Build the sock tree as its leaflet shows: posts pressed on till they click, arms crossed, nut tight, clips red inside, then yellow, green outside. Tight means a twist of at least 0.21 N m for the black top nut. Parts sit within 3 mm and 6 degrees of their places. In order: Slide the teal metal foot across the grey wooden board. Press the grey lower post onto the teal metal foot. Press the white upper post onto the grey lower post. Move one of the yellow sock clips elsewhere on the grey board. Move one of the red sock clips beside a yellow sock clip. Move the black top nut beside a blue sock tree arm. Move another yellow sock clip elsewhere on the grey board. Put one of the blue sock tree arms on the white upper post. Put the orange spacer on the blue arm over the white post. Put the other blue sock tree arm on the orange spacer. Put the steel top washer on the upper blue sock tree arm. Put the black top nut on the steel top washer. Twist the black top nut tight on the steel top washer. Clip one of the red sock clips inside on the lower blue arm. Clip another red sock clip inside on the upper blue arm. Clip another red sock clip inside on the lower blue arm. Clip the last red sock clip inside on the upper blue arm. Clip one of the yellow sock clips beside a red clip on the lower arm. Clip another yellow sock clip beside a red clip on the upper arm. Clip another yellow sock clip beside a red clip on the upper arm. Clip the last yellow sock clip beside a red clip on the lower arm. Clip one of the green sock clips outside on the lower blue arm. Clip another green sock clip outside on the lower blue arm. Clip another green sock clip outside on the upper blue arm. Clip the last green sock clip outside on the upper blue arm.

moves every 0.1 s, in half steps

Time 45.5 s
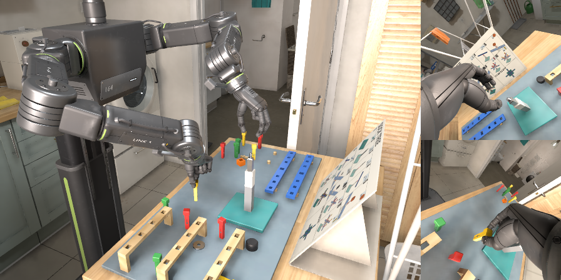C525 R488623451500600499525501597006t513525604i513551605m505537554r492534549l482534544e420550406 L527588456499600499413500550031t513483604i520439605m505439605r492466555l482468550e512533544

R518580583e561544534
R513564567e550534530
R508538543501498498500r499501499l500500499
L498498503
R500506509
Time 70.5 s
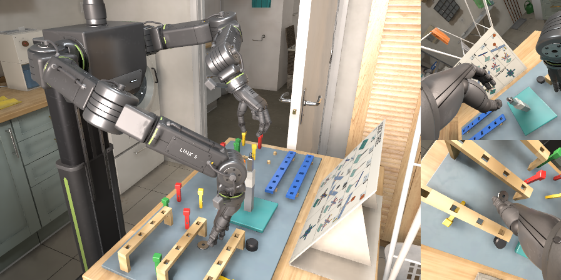C525 R515643409548579461439562550024t546587562i522620582m503629585r485619585l466603572e445558423 L527588456499600499413500550031t513483604i520439605m505439605r492466555l482468550e512533544

hold
R492490502
R486484501
R470482500
R462488499
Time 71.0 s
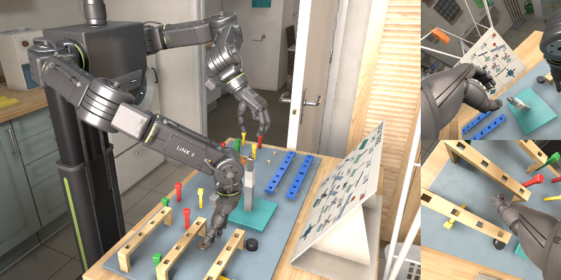C525 R512641409548578461439562550025t546587562i522620582m503629585r485619585l466603572e444556421 L527588456499600499413500550031t513483604i520439605m505439605r492466555l482468550e512533544

R460496498
R466502499
R478508499
R488512500
R496512503
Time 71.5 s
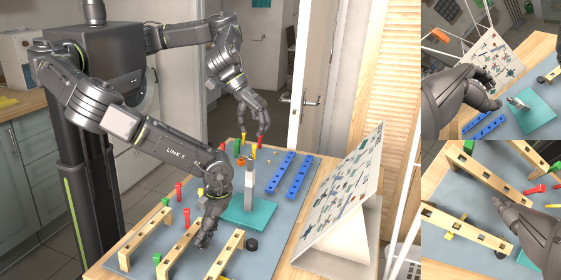C525 R507642408548579461439562550025t546587562i522620582m503629585r485620585l466603572e439554417 L527588456499600499413500550031t513483604i520439605m505439605r492466555l482468550e512533544

R501508503
R504506505
R509506505m500500501
R514506503
R519504504m498499501
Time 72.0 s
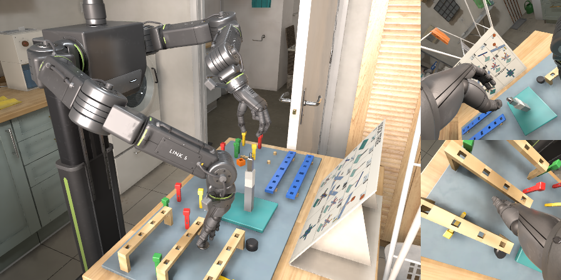C525 R508643409547580462438561550026t546587562i522620582m507631583r485620585l466603572e441556418 L527588456499600499413500550031t513483604i520439605m505439605r492466555l482468550e512533544

R522504505m496497503
R524502506m496496505
R522500505m495495506
R519502504m495495506
R512502502m494498502
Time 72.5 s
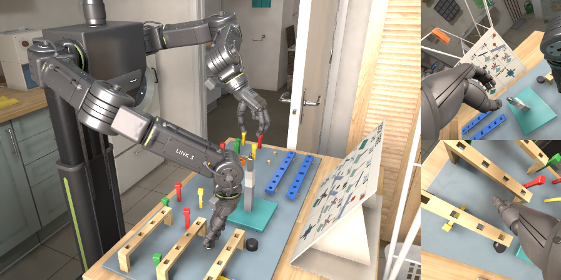C525 R512643409547580462438560550025t546587562i522620582m506629586r485620584l466603572e444558421 L527588456499600499413500550031t513483604i520439605m505439605r492466555l482468550e512533544

Rm494495505
Rm494499500
Rm494499500
Rm494499499
Rm496499499
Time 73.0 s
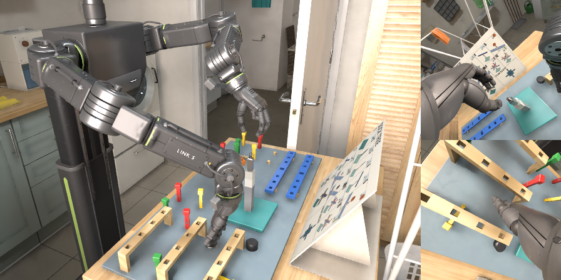C525 R513643409547580462438560550024t546587562i522620582m503629586r485620584l466603572e444558422 L527588456499600499413500550031t513483604i520439605m505439605r492466555l482468550e512533544

R502490501m496499498
R502468501
R502450501497510496500r500502497
R500444504500524496500m501500500e496460491
R499450506503536495500m503500502
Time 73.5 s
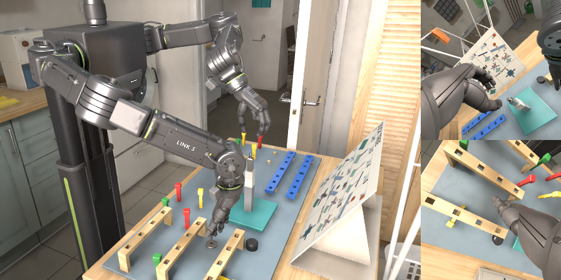C525 R513636409546578458443562554024t546587562i522620582m500628585r485620584l466603572e443554420 L527588456499600499413500550031t513483604i520439605m505439605r492466555l482468550e512533544

R497462505506544494500m504500502
R495472504507548495500r500502497
R490482506508548493500m501501499
R485488506508548493500
R480492507508548493500
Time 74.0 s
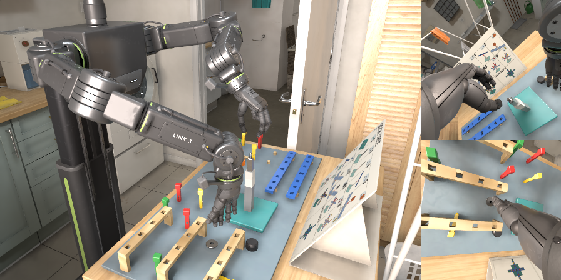C525 R511632409533579449468561573024t546587562i522620582m503628586r486620585l466603572e441550418 L527588456499600499413500550031t513483604i520439605m505439605r492466555l482468550e512533544

R477494508507548495500
R477496508507548495500e485490489
R477498508507550495500e487490490
R476500507507550495500e484494489
R476500507507548495500e484494489
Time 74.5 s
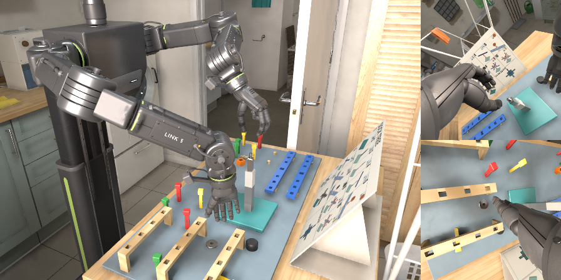C525 R506631410517581444498557582024t546587562i522620582m503629585r486620585l466603572e437547415 L527588456499600499413500550031t513483604i520439605m505439605r492466555l482468550e512533544

R474502506508548493500e486494488
R474502506508548493500
R473502508508548493500
R474502506507548495500
R474502506507548495500e474510485 Le499500497
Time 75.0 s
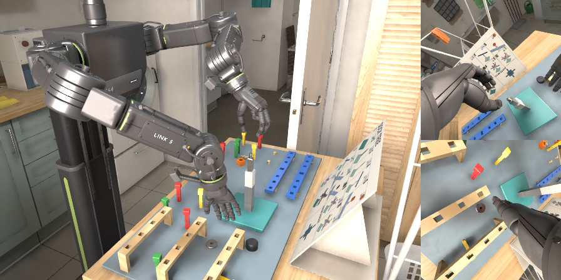C525 R501632411501584445529552580024t546587562i522620582m503629585r486620585l466603572e433545411 L527588456499600499413500550031t513483604i520439605m505439605r492466555l482468550e512533544

R474504506509548496500
R473504508508548493500
R474504506508550493500
R472504505507550495500
R472502505507548495500e473508487
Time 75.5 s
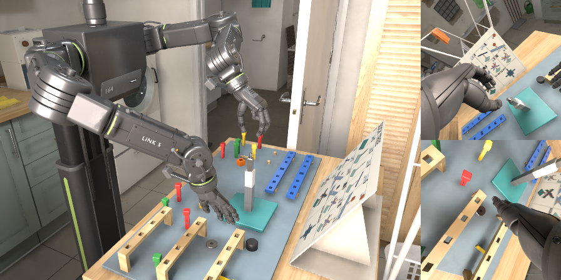C525 R495634412486587452557546568024t546587562i522620582m503629585r486620585l466603572e427546408 L527588456499600499413500550031t513483604i520439605m505439605r492466555l482468550e512532544

R472502505507548495500
R472502505508548493500
R472504505507550495500
R472504505507548495500
R471504507507548495500
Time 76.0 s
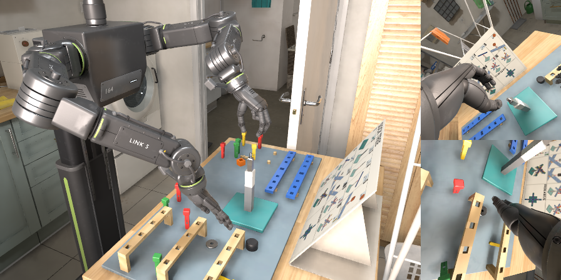C525 R489635413475590464579540546024t546587562i522620582m503629585r486620584l466603572e421547405 L527588456499600499413500550031t513483604i520439605m505439605r492466555l482468550e512533544

R472504505508548493500
R472504505508550493500
R472504505507550495500
R472504505507548495500
R472504505507548495500e481500494
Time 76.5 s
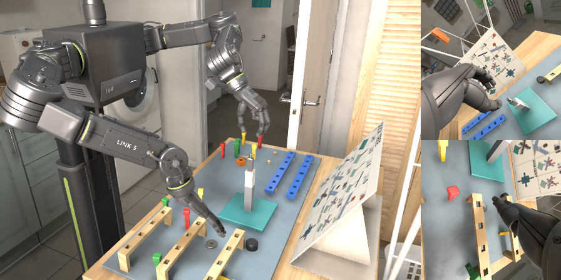C525 R483636414469593479592535518024t546587562i522620582m503629585r486620584l466603572e415547403 L527588456499600499413500550031t513483604i520439605m505439605r492466555l482468550e512533544

R474506506507548495500
R475506504507548495500
R475506504507550495500
R475508504508548493500
R476510502508550493500
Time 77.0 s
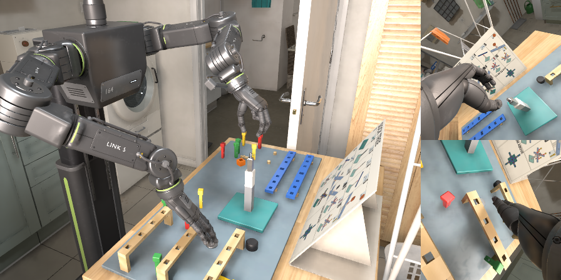C525 R478638415469595495594531487024t546587562i522620582m503629585r486620584l466603572e409548402 L527588456499600499413500550031t513483604i520439605m505439605r492466555l482468550e512533544

R477512503507548495500
R480512503507548495500
R485516503507548495500
R490520501506548494500
R493522501506544494500
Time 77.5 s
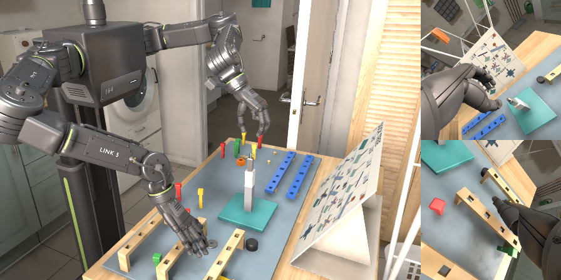C525 R475641415473596511586529457024t546587562i522620582m503629585r486620584l466603572e405552401 L527588456499600499413500550031t513483604i520439605m505439605r492466555l482468550e512533544

R497518501505536496500r500502497e503512502
R497512501504526497500e508506502
hold
hold
Rr499502497
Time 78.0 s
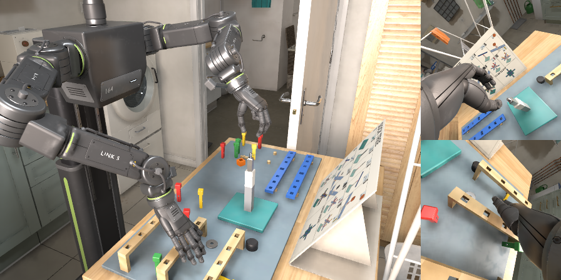C525 R475644415477596517579529446024t546587562i522620582m503629585r485620585l466603572e406553402 L527588456499600499413500550031t513483604i520439605m505439605r492466555l482468550e512533544

hold
hold
Rr500502497
hold
R500500504
Rr500502497
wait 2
R506510497498500499500
R513522493
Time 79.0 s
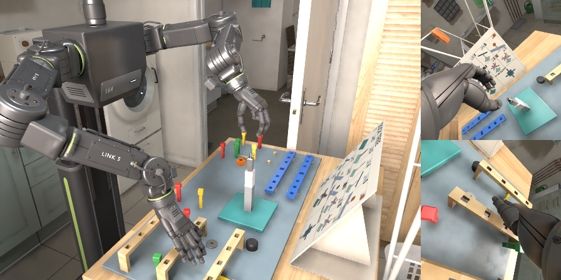C525 R476645415477596516579528446024t546587562i522620582m503629585r485619585l466603572e406554402 L527588456499600499413500550031t513483604i520439605m505439605r492466555l482468550e512533544

R517532491
R518532489499500497500
R520530488497500494500
R524524486493500492500
R528518483491500491500
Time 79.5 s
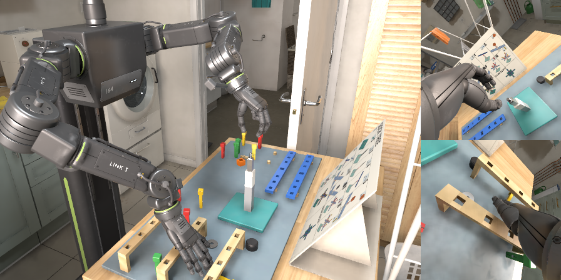C525 R480651412479597514580525445024t546587562i522620582m503629585r485619585l466603572e410558403 L527588456499600499413500550031t513483604i520439605m505439605r492466555l482468550e512533544

R530512480492500489500
R533512477492500486500
R536514477489500482500
R532516479486500481500
R525516484486500481500
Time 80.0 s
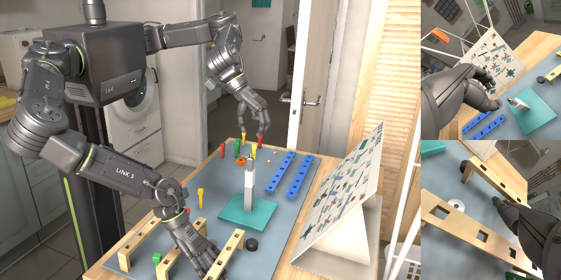C525 R487655406490599507582513444024t546587562i522620582m503628586r485619585l466603572e413562405 L527588456499600499413500550031t513483604i520439605m505439605r492466555l482468550e512533544

R516510493
R508502498m500500501
R504498500497500496500m501501499
Rm501501499
Ri501501499
